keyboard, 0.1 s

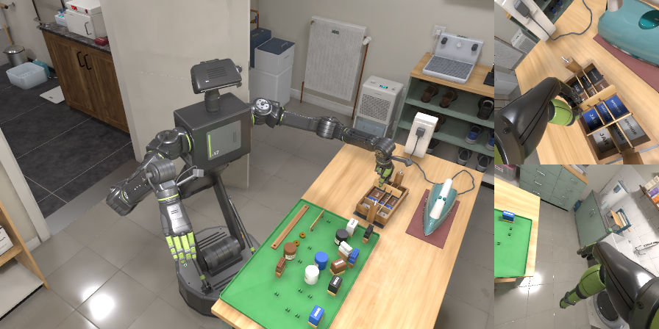R -178 906 732, 0 100 0, 43 0 -90, 96, tips 15 -12 123, 21 106 124, 4 106 125, -13 107 122, -28 104 102. L 590 1154 1255, -17 96 -22, -62 -28 -73, 0, tips 14 -39 124, 24 -53 125, 5 -54 125, -10 -43 55, -22 -42 51. Base. Camera 1256, 0 64 77, 100 0 0

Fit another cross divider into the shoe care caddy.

L> f3
